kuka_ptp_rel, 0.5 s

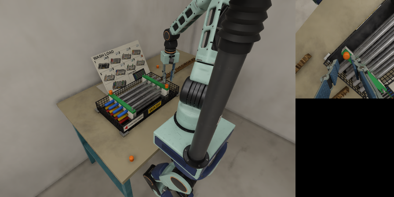R joints 76 28 48 120 -30 44 20, 357 -239 169, 0 0 -100, 49 87 0, 36. Torso joints 398. Base. Camera -178 459 752, 55 -52 -65, -70 -71 -1

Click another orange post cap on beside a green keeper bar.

PTP_REL {A1 0.07, A2 -0.11, A3 0.06, A4 0.11, A5 0.05, A6 -0.06, A7 -0.02}
SET_base({forward 1.1, left -59.8, turn_left 0.00})
